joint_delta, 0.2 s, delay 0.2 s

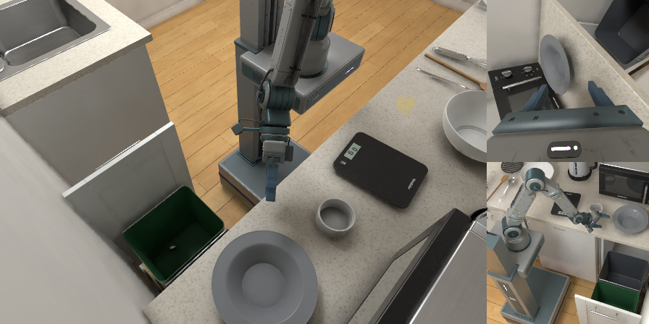R joints 57 26 -9 130 -28 -31 -72, 336 -477 1016, 51 -61 -61, -40 46 -79, 80. Torso joints 580. Camera 537 -751 1642, -41 39 -83, 70 71 -1

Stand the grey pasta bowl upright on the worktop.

R500503500497500500500500
